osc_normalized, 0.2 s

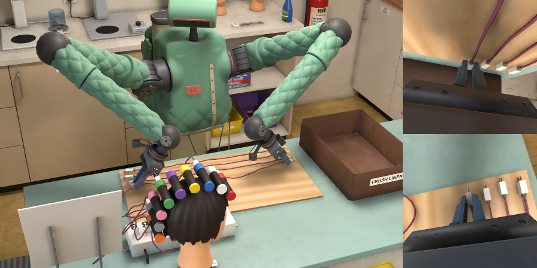R 602 -460 37, -9 -56 -82, -99 15 0, 12. L 691 107 37, 10 63 -77, -99 15 0, 12. Base. Camera 2145 -909 1210, -78 35 -52, 41 91 0

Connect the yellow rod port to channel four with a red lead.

[-0.003, 0.075, 0.220, 0.003, 0.004, 0.056, 1.00, 0.007, -0.178, 0.179, 0.000, 0.000, 0.000, 1.00, 0.000, 0.000, 0.000]
